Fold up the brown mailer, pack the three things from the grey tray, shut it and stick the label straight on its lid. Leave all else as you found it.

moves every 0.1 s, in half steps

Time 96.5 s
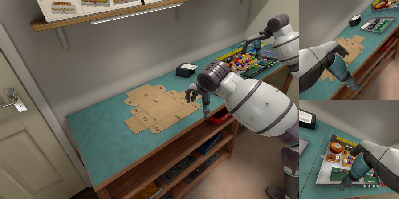C534 R666617539500600500473500596119t521486652i530630654m506630655e727647458 L543623408500600500528500404119t521513652i530370654m506370654e628610318

hold
L503498516500502500500
L509496537500504500500
L515494564500506500500
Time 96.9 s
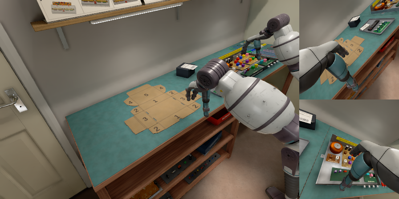C534 R666617539500600500473500596119t521486652i530630654m506630655e727647458 L544623413500600500527500404119t521514652i530370654m506370654e626610319

L519492586500508500500
L520490600500510500500
L522490602500512500500
L524492601500512500500
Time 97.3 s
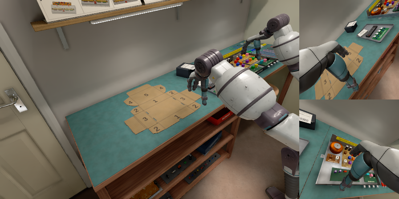C534 R666617539500600500473500596119t521486652i530630654m506630655e727647458 L549621434500600499519499402119t521514652i530370654m506370654e615609325

L524492601502512500500
L522490602502510500500
L522490602502510500500
L526490601502512500500
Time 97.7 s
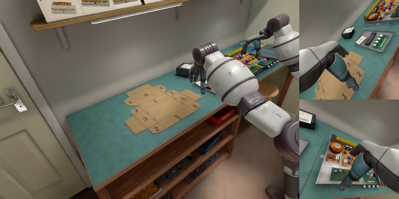C534 R666617539500600500473500596119t521486652i530630654m506630655e727647458 L554619456500600499511499401119t521514652i530370654m506370654e601605335

L532492598502512500500
L541492594502510500500
L551494590502510500500
L559494588502512500500
